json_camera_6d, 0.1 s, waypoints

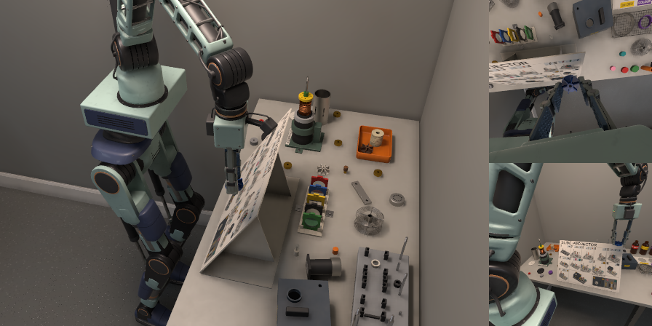R -24 34 1147, 1 75 66, -10 66 -75, 39. Base. Camera 1109, 0 -75 -66
{"arm": {"position": [-0.024, 0.034, 1.147], "rotation": [0.995, 0.059, -0.086, -0.103, 0.656, -0.748], "gripper": 0.039}, "base": [0.000, 0.000, 0.000]}

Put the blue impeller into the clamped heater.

{"arm": {"position": [-0.002, 0.001, 1.184], "rotation": [0.989, 0.091, -0.118, -0.149, 0.654, -0.742], "gripper": 0.001}, "base": [0.000, 0.000, 0.000]}
